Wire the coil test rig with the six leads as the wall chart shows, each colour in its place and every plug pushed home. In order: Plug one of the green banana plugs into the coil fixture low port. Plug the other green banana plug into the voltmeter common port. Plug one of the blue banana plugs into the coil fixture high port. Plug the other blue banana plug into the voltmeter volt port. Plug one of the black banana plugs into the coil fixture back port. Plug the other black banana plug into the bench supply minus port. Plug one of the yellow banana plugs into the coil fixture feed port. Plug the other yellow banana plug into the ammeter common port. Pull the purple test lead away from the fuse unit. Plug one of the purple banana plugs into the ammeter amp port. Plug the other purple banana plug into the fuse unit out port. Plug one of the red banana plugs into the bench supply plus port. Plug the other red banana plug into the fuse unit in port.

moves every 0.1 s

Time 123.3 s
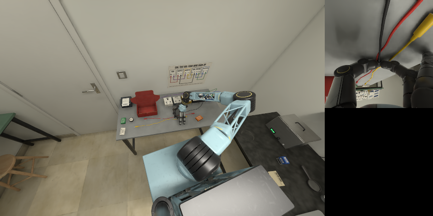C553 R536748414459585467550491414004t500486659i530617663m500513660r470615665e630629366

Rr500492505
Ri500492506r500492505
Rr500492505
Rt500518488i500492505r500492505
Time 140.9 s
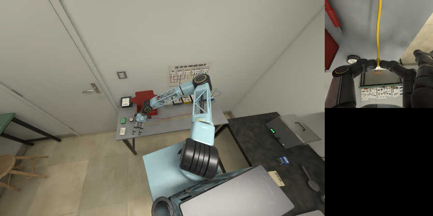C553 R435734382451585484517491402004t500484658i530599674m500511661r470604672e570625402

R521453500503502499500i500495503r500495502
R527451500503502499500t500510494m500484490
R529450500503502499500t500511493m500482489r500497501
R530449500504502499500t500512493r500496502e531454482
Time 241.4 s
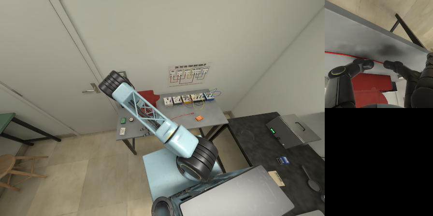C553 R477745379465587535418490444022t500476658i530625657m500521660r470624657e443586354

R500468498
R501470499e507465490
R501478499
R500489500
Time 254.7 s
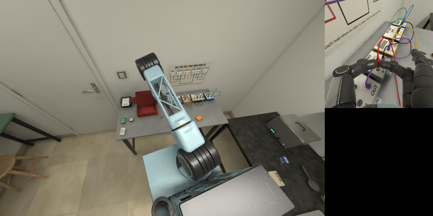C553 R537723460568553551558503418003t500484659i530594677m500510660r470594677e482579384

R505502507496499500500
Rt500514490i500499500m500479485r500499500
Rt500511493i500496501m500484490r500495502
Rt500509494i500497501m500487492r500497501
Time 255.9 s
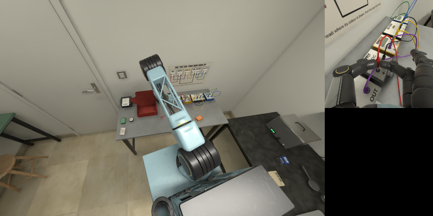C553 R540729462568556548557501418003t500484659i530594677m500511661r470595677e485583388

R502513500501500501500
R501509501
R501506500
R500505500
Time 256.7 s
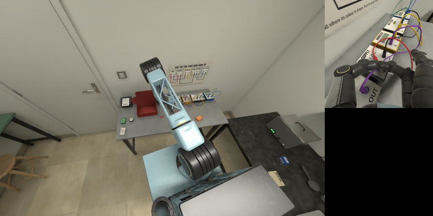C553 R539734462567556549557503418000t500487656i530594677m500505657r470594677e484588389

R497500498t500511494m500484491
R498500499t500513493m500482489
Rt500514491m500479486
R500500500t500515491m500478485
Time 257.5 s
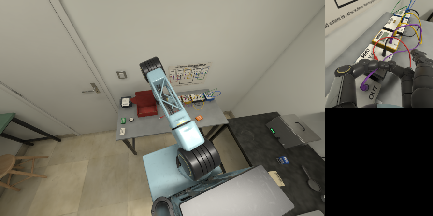C553 R538734461567557548557502418000t500489656i530594677m500505658r470595676e485587389

hold
hold
hold
R499494499t500512492i500503498m500480487r500503499
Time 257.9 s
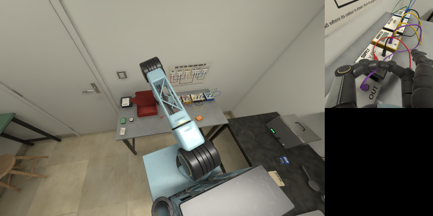C553 R538734461567557548557502418000t500489657i530594677m500505658r470595676e485587389

R498487498t500503497i500515492m500494495r500514493
R496479497t500491502i500522488m500510501r500518490
R494475495499500502500t500487503i500519488m500516502r500522486
R491478491496501505500i500516489r500518487
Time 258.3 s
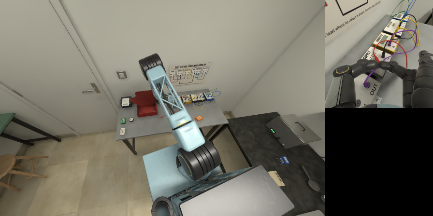C553 R537727460566558548557503418006t500483658i530615665m500512658r470612667e485580386

R489485487493502509500t500493500i500510492
R487494483491503512500i500510491r500506495
R485500481489503514500i500505496
R485502479488503516500i500502498
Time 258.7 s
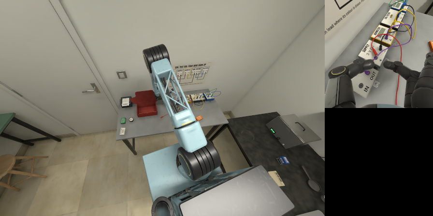C553 R532724454559569541555502417021t500477658i530623658m500521660r470624658e493567384

R485503479488503517500
R485503479488503517500
R484503479488503516500
R484503479487502517500
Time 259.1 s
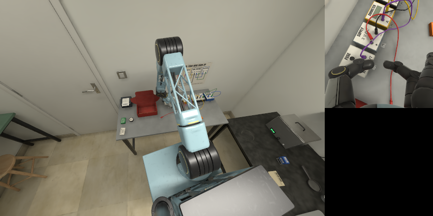C553 R524725444542587525551500414022t500476658i530624657m500521660r470624657e509558385

R484503479487502517500
R485504479487502517500
R484504479488502517500
R484504478488502518500
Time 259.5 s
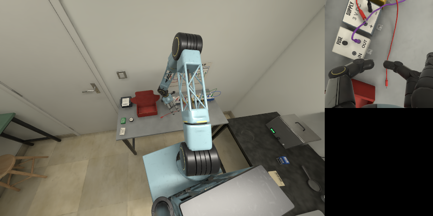C553 R517726436522597509550497413022t500476658i530624657m500521660r470624657e531556387

R484504478488502518500
R485504479488502518500
R484505479488501518500
R484505479488501518500
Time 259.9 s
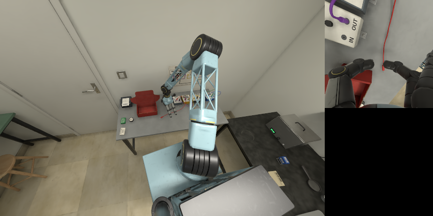C553 R510727427500600494549494413022t500476658i530624657m500521660r470624657e555561390

R484505478488501518500
R484504479488501518500
R483505479488501518500
R484506479488501518500
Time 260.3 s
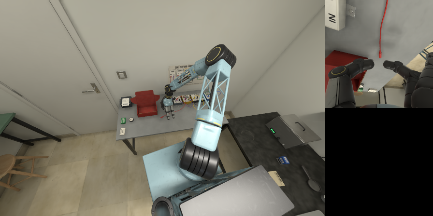C553 R503728418478595478549492413022t500476658i530624657m500521660r470624657e578574390

R484508480489501517500
R488513484492501514500e545554496
R491518489494501510500e532549498
R496519494e518536500
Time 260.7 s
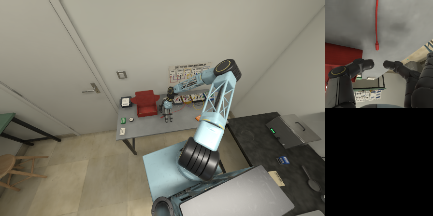C553 R498733412461586468550491414022t500476658i530624657m500521660r470624657e594593389

R498516498e505520502
R500510499e502509501
Re499503501
hold
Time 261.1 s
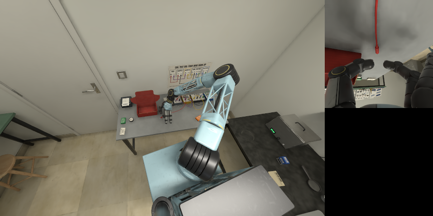C553 R498737411460585467550491414022t500476658i530624657m500521660r470624657e596599390

hold
hold
R500505501
R501511501
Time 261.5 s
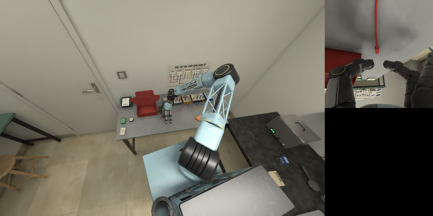C553 R498738411460585467550491414022t500476658i530624657m500521660r470624657e595599390

R501518502
R501520502
R500516502
R499511500
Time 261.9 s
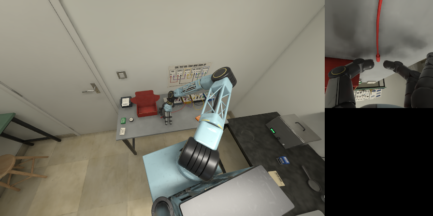C553 R498745412460585467550490414022t500476658i530624657m500521660r470624657e595605391

R500505500500500500500
hold
hold
hold
hold
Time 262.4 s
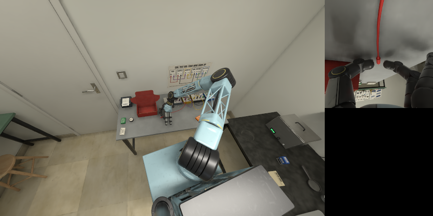C553 R498746412460585467550490414022t500476658i530624657m500521660r470624657e595606392

R500502500
R500504501
R500505501
R500505500
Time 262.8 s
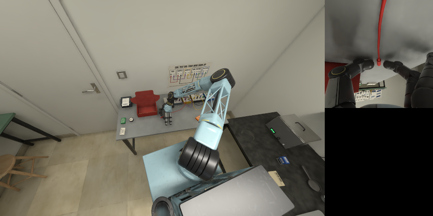C553 R498747412460585467550490414022t500476658i530624657m500521660r470624657e595607392

R500505499
R500505499
R500499500
hold
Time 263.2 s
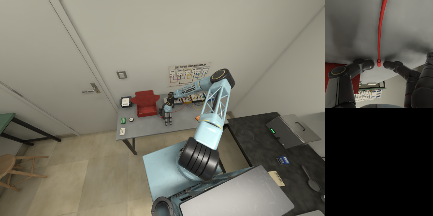C553 R498748412459585467550491414022t500476657i530624657m500521660r470624657e595608392

hold
R500501499
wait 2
R500500499t500503500m500497500
Rt500505500m500495500
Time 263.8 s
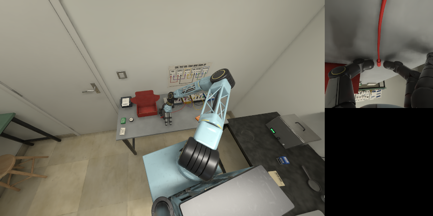C553 R498748412460585467550490414021t500476658i530624657m500521660r470624657e595608392

R500500499
Rt500504500m500495500
Rt500503500m500495500
Rt500503500m500495500
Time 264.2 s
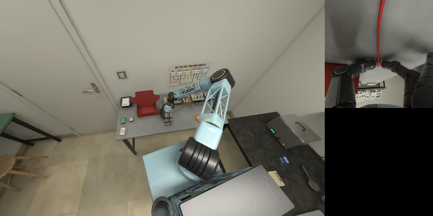C553 R498748412460585467550490414010t500481658i530624657m500515660r470624657e595608392

Rt500504500m500495500
Rt500504500m500495500
Rt500504500m500495500
Rt500502498i500499501m500494496r500499501
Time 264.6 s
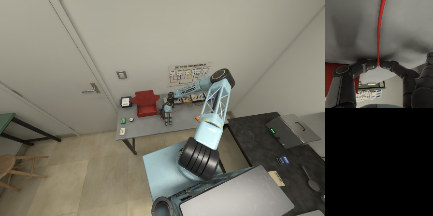C553 R498748412460585467550490414004t500484658i530624657m500512661r470624657e595608392

Rt500508494i500494505m500484489r500494505
Rt500513490i500493506m500477483r500493506
Rt500511493i500492506m500482488r500492506
Rt500507495i500492506m500488492r500492506
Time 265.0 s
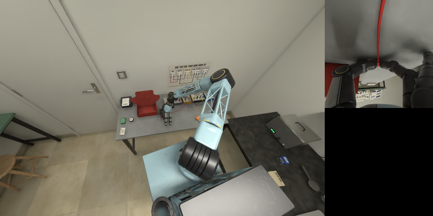C553 R498748412460585467550490414004t500484658i530618662m500511660r470618663e595608392

Rt500507496i500492506r500492506
R500500500t500509495i500492505m500485491r500492505
Rt500510494i500492505m500483489r500492505
Rt500513492i500492505m500479486r500492505
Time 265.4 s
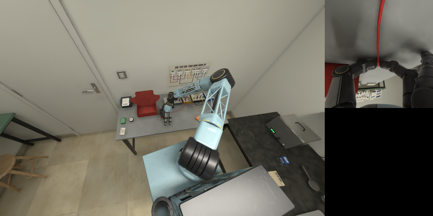C553 R498748412460585466550490414004t500483658i530614665m500511660r470608669e594608392

R500499500t500514491i500492505m500477484r500492505
R500496500t500516489i500492505m500475481r500492505
R499490500i500492505r500494503
R499483500t500518489i500492505m500473481
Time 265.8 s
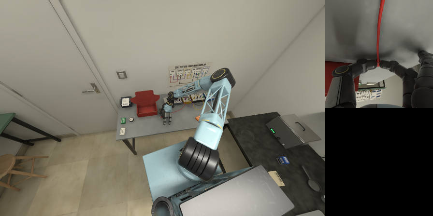C553 R498747412460585467550490414004t500484658i530609668m500511660r470600675e595606392

R500474501t500516490i500492505m500475483
R502465503501499500500t500513492i500492504m500480487r500496501
R505457504501498499500t500509495i500491504m500485491r500495502
R508451507502498497500t500508495i500491504m500486492
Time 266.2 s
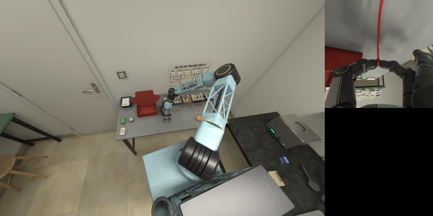C553 R499733413461586468551491414004t500484658i530598674m500511661r470594676e597596389

R510446509502497496500t500510494i500495503m500483490e498452487
R511443510503497496500t500512493i500498501m500481488r500501500e496450485
R511443511502497496500t500513492m500479486
R511443512502497496500t500515491i500501500m500476484r500501499
